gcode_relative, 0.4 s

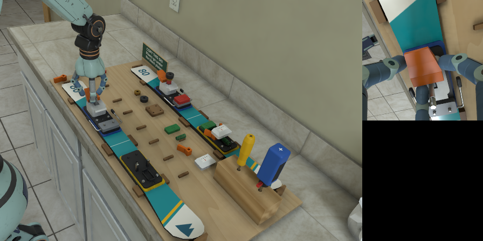R 351 114 86, 0 1 -100, 68 -74 -1, 43, tips 0 -30 146, 27 15 146, -25 14 146. Base. Camera -25 -763 750, 53 58 -62, 80 -59 13

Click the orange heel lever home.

G91 G1 X0.0 Y0.0 Z9.0 A0.0 B0.0 C0.0 S43.6
